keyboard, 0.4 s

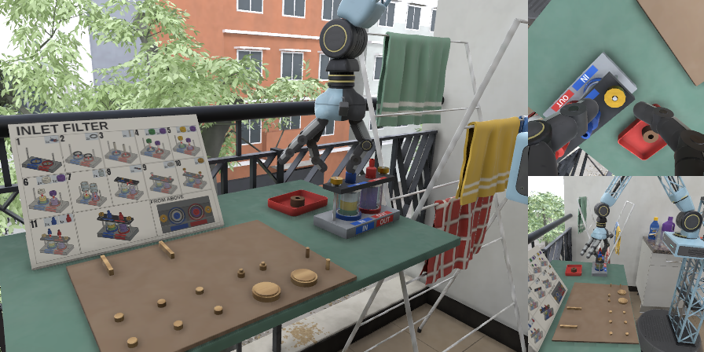R 175 215 893, 1 100 0, -99 1 16, 41, tips 0 -33 176, 30 125 157, 0 31 178, -30 125 157. Base. Camera 386, 0 27 96, 100 -2 0

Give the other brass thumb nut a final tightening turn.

> d1 f27 s3 x1
